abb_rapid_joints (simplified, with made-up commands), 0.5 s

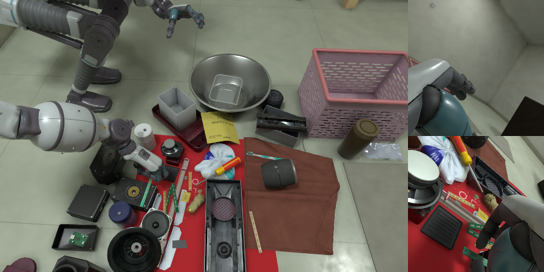R joints 18 62 -34 103 -24 -46 94, 400 -510 52, -6 -20 -98, 96 -28 0, 8, tips 24 38 134, 26 79 136, 9 54 89. L joints 19 36 -22 114 -18 28 100, 488 55 348, 13 -98 -16, -91 -5 -40, 119, tips 21 13 152, 30 -130 154, 6 -130 154. Torso joints 48. Camera 631 -953 992, -3 57 -82, 100 6 0
T_ROB_R: MoveAbsJ [18.2,62.0,-34.4,102.7,-24.0,-46.2,94.4], v10, fine, tool0;
T_ROB_R: g_MoveTo 8.4;
T_ROB_R: Set_thumb [23.6,37.9,133.8];
T_ROB_R: Set_index [26.1,79.1,135.7];
T_ROB_R: Set_middle [8.5,54.3,89.0];
T_ROB_L: MoveAbsJ [19.2,36.1,-22.0,114.0,-17.6,28.1,99.5], v10, fine, tool0;
T_ROB_L: g_MoveTo 119.0;
T_ROB_L: Set_thumb [21.4,13.5,151.9];
T_ROB_L: Set_index [29.9,-129.6,153.6];
T_ROB_L: Set_middle [5.8,-130.1,154.5];
Set_torso [47.7];

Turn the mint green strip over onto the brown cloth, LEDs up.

T_ROB_R: MoveAbsJ [16.6,66.2,-33.0,108.0,-21.0,-48.7,94.3], v80, fine, tool0;
T_ROB_R: g_MoveTo 9.2;
T_ROB_R: Set_thumb [24.6,36.9,132.8];
T_ROB_R: Set_index [26.1,79.7,135.6];
T_ROB_R: Set_middle [8.5,54.3,92.4];
T_ROB_L: MoveAbsJ [19.2,36.1,-22.1,114.0,-17.6,28.2,99.5], v10, fine, tool0;
